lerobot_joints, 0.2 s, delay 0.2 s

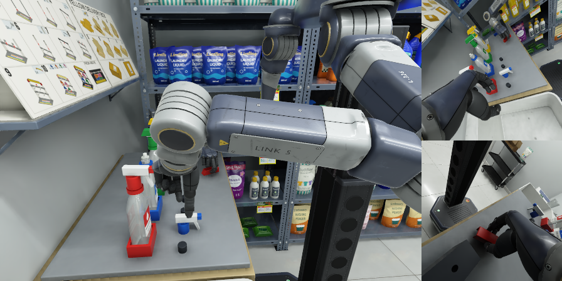R joints 70 23 -64 65 51 -99 -128, 336 -282 48, 1 0 -100, -40 92 -1, 21, tips 14 28 124, 24 63 126, 7 64 125, -10 40 62, -21 39 56. L joints 79 63 -83 92 97 -82 -67, 416 294 282, 0 0 -100, -24 97 0, 38, tips 15 -20 124, 23 -73 125, 6 -73 125, -10 -41 66, -21 -39 60. Torso joints 825. Base. Camera 383 679 563, -5 -93 -36, -100 5 -1
{"right_j1.pos": 70.1, "right_j2.pos": 23.3, "right_j3.pos": -64.2, "right_j4.pos": 65.2, "right_j5.pos": 50.7, "right_j6.pos": -99.1, "right_j7.pos": -127.7, "right_grip.pos": 22, "right_thumb_x.pos": 14.1, "right_thumb_y.pos": 27.6, "right_thumb_z.pos": 124.4, "right_index_x.pos": 23.7, "right_index_y.pos": 62.8, "right_index_z.pos": 126.2, "right_middle_x.pos": 6.8, "right_middle_y.pos": 64.1, "right_middle_z.pos": 125.1, "right_ring_x.pos": -10.1, "right_ring_y.pos": 40.2, "right_ring_z.pos": 61.8, "right_little_x.pos": -20.8, "right_little_y.pos": 39.4, "right_little_z.pos": 55.7, "left_j1.pos": 78.9, "left_j2.pos": 62.8, "left_j3.pos": -83.5, "left_j4.pos": 91.8, "left_j5.pos": 96.7, "left_j6.pos": -81.5, "left_j7.pos": -66.7, "left_grip.pos": 40, "left_thumb_x.pos": 15.3, "left_thumb_y.pos": -20.0, "left_thumb_z.pos": 124.1, "left_index_x.pos": 23.4, "left_index_y.pos": -72.8, "left_index_z.pos": 125.0, "left_middle_x.pos": 6.0, "left_middle_y.pos": -73.2, "left_middle_z.pos": 125.4, "left_ring_x.pos": -9.9, "left_ring_y.pos": -40.6, "left_ring_z.pos": 66.3, "left_little_x.pos": -21.2, "left_little_y.pos": -39.4, "left_little_z.pos": 59.8, "t1.pos": 825.3, "forward.pos": 0.0, "left.pos": 0.0, "turn_left.pos": 0.0}

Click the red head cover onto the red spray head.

{"right_j1.pos": 64.6, "right_j2.pos": 22.9, "right_j3.pos": -63.3, "right_j4.pos": 73.3, "right_j5.pos": 55.3, "right_j6.pos": -100.1, "right_j7.pos": -113.2, "right_grip.pos": 6, "right_thumb_x.pos": 15.7, "right_thumb_y.pos": 41.1, "right_thumb_z.pos": 121.0, "right_index_x.pos": 22.7, "right_index_y.pos": 53.8, "right_index_z.pos": 123.2, "right_middle_x.pos": 6.6, "right_middle_y.pos": 59.3, "right_middle_z.pos": 123.4, "right_ring_x.pos": -10.0, "right_ring_y.pos": 41.2, "right_ring_z.pos": 58.2, "right_little_x.pos": -21.0, "right_little_y.pos": 39.7, "right_little_z.pos": 53.0, "left_j1.pos": 78.9, "left_j2.pos": 62.7, "left_j3.pos": -83.5, "left_j4.pos": 91.7, "left_j5.pos": 96.6, "left_j6.pos": -81.5, "left_j7.pos": -66.8, "left_grip.pos": 39, "left_thumb_x.pos": 15.6, "left_thumb_y.pos": -20.6, "left_thumb_z.pos": 124.3, "left_index_x.pos": 23.4, "left_index_y.pos": -72.8, "left_index_z.pos": 125.0, "left_middle_x.pos": 6.0, "left_middle_y.pos": -73.3, "left_middle_z.pos": 125.4, "left_ring_x.pos": -10.0, "left_ring_y.pos": -40.6, "left_ring_z.pos": 66.5, "left_little_x.pos": -20.9, "left_little_y.pos": -39.5, "left_little_z.pos": 59.8, "t1.pos": 825.9, "forward.pos": 0.0, "left.pos": 0.0, "turn_left.pos": 0.0}
